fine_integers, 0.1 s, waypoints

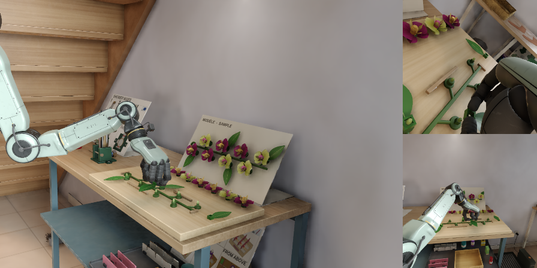R 610 -108 62, 0 0 -100, 56 -83 0, 3, tips 22 40 128, 24 69 131, 8 54 75, -13 51 67. Camera 424 -1309 481, 26 95 -19, 96 -26 5
60990,-10834,6199,30030,9217,22,295,2193,3986,12819,2429,6942,13055,838,5441,7533,-1350,5148,6742

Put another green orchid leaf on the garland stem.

60977,-10789,6172,29972,9359,-55,0,2196,4411,12677,2490,6423,12802,840,5450,7535,-1343,4987,6906
